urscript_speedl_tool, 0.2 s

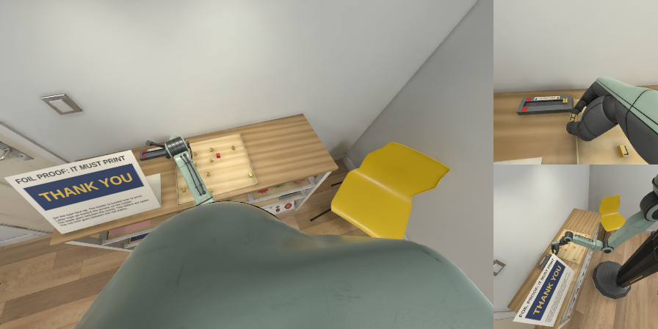R -398 713 503, -54 84 -6, 8 12 99, 5, tips 20 38 149, 21 73 151, 8 53 78, -13 51 69. Base. Camera 791, 0 85 52, 100 0 0

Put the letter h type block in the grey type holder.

speedl(in_tool([0.094, 0.109, 0.055, 0.32, -0.09, -0.41]), a=5)
rq_move(255)
set_thumb([0.000, 0.000, 0.000])
set_index([0.000, 0.000, 0.000])
set_middle([0.000, 0.000, 0.000])
set_ring([0.000, 0.000, 0.000])
set_base([0.000, 0.000, 0.00])
